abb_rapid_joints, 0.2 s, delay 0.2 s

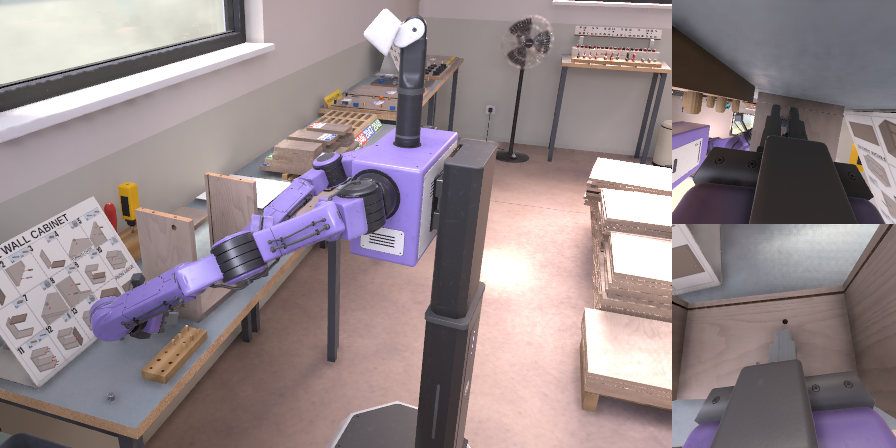R joints 71 -6 81 76 -124 -90 118, 531 151 836, 69 6 -73, 8 -100 0, 0. L joints 79 60 62 52 137 101 -155, 506 391 836, 0 -87 -50, 100 -1 1, 13. Torso joints 739. Base. Camera -360 1352 1663, 37 -83 -42, -91 -41 1
T_ROB_R: MoveAbsJ [71.4,-6.5,80.7,76.1,-124.1,-90.3,117.9], vmax, fine, tool0;
T_ROB_R: g_MoveTo 0.0;
T_ROB_L: MoveAbsJ [79.1,60.0,62.5,52.4,137.3,100.8,-155.1], vmax, fine, tool0;
T_ROB_L: g_MoveTo 12.5;
Set_torso [738.5];
Set_base [0.0,0.0,0.0];

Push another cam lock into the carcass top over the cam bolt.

T_ROB_R: MoveAbsJ [70.8,-6.8,80.3,74.5,-123.7,-88.8,116.7], vmax, fine, tool0;
T_ROB_L: MoveAbsJ [79.6,60.3,62.9,56.1,138.2,97.1,-151.6], vmax, fine, tool0;
T_ROB_L: g_MoveTo 0.4;
Set_torso [737.7];
